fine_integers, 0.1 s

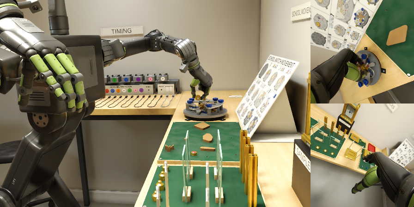R 350 -458 254, 0 0 -100, 100 0 0, 96, tips 15 -12 123, 21 106 124, 4 106 125, -13 107 122, -28 104 102. L 409 372 98, -34 37 -86, -94 -19 29, 7, tips 18 -31 124, 16 -61 125, 7 -45 63, -10 -43 56, -22 -42 51. Base. Camera 684 -835 344, -36 91 -21, 93 35 -5
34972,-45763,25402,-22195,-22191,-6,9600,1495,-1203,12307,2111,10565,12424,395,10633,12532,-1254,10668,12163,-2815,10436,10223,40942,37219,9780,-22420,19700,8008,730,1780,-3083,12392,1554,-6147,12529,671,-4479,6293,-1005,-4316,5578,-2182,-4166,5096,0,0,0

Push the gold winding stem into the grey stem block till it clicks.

34965,-45740,25423,-22209,-22205,5,9600,1492,-1200,12307,2112,10562,12425,393,10631,12533,-1256,10666,12164,-2816,10434,10224,41153,42745,9825,-22420,19846,8539,0,2080,-6783,10692,2288,-2625,10588,667,-4487,6295,-1017,-4345,5556,-2133,-4138,5124,5,-4,0
